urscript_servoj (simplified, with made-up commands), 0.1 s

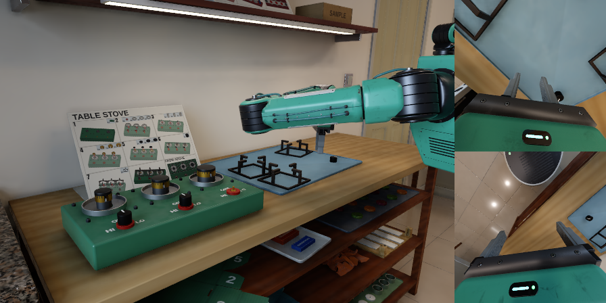R joints 116 53 -80 135 -57 100 -77, 342 -198 295, 0 0 -100, 28 96 0, 110. L joints 75 47 -76 119 82 -98 -47, 493 195 84, 0 1 -100, 89 -46 0, 43. Torso joints 571. Base. Camera -522 961 381, 91 -35 -24, -36 -93 0
right: servoj([2.0294, 0.9298, -1.3999, 2.3610, -0.9893, 1.7412, -1.3500])
right: rq_move(0)
left: servoj([1.3158, 0.8276, -1.3317, 2.0852, 1.4347, -1.7089, -0.8159])
left: rq_move(154)
set_torso([0.571])
set_base([0.000, 0.000, 0.0000])

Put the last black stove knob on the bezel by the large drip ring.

right: servoj([2.0297, 0.9304, -1.3994, 2.3609, -0.9882, 1.7409, -1.3503])
left: servoj([1.3313, 0.6783, -1.3633, 1.9735, 1.4046, -1.6997, -0.8226])
set_base([0.000, 0.000, -0.0004])
